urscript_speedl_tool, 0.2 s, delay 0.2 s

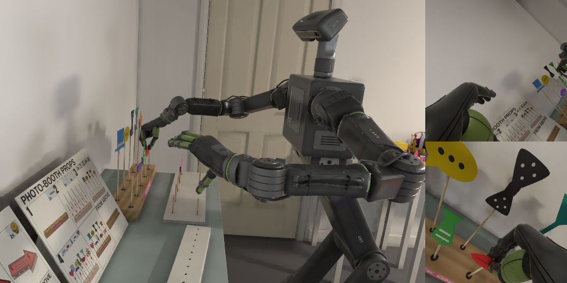R -245 427 1527, -10 99 -3, -99 -10 3, 0, tips 15 39 124, 24 51 126, 6 51 126, -10 43 56, -22 42 51. L -31 264 810, -57 62 54, 45 79 -42, 96, tips 15 12 123, 21 -106 124, 4 -106 125, -13 -107 122, -28 -104 102. Base. Camera 1371, 2 24 97, 100 -8 0

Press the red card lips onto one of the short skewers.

speedl(in_tool([-0.001, -0.003, 0.006, 0.01, 0.02, 0.00]), a=5) # right
rq_move(255) # right
set_thumb([0.000, 0.000, 0.000]) # right
set_index([0.000, 0.000, 0.000]) # right
set_middle([0.000, 0.000, 0.000]) # right
set_ring([0.000, 0.000, 0.000]) # right
set_little([0.000, 0.000, 0.000]) # right
speedl(in_tool([0.000, 0.000, 0.000, 0.00, 0.00, 0.00]), a=5) # left
rq_move(0) # left
set_thumb([0.000, 0.000, 0.000]) # left
set_index([0.000, 0.000, 0.000]) # left
set_middle([0.000, 0.000, 0.000]) # left
set_ring([0.000, 0.000, 0.000]) # left
set_little([0.000, 0.000, 0.000]) # left
set_base([0.000, 0.000, 0.00])
